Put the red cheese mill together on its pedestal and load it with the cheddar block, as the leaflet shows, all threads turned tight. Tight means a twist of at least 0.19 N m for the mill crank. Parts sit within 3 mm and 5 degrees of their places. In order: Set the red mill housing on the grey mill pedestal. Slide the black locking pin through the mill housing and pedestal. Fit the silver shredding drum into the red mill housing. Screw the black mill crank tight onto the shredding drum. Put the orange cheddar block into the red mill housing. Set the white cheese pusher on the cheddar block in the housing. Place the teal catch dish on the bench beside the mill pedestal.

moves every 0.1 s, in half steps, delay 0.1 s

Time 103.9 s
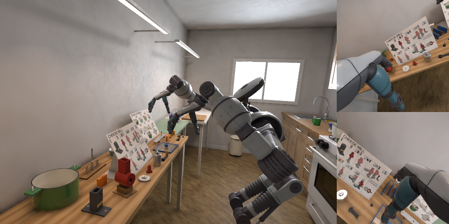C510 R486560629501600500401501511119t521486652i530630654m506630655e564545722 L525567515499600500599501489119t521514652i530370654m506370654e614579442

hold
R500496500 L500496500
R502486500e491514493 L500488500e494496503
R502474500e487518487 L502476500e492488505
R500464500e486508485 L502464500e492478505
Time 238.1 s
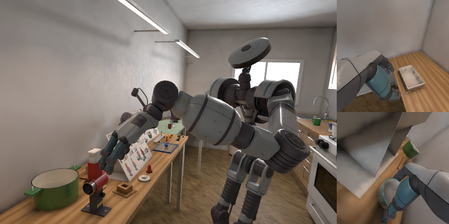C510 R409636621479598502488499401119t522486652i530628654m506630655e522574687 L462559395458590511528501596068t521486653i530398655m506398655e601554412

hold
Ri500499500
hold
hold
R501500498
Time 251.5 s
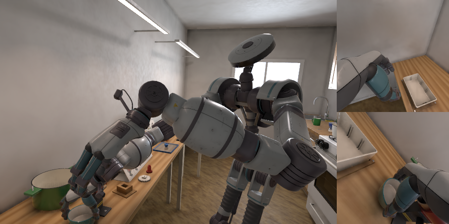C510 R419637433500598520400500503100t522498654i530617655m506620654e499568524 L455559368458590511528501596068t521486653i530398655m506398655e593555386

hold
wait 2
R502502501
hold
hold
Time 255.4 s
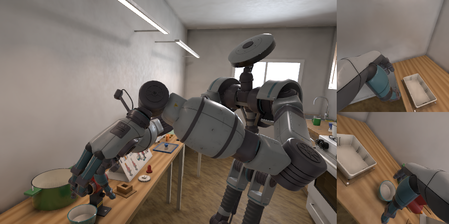C510 R434610426501598520400500503119t522486651i530630654m505630654e495562525 L455559368458590511528501596068t521486653i530398655m506398655e593555386

hold
hold
hold
hold
hold
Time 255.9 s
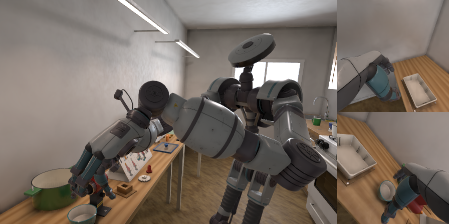C510 R434610426501598520400500503119t522486651i530630654m505631654e495562525 L455559368458590511528501596068t521486653i530398655m506398655e593555386

done
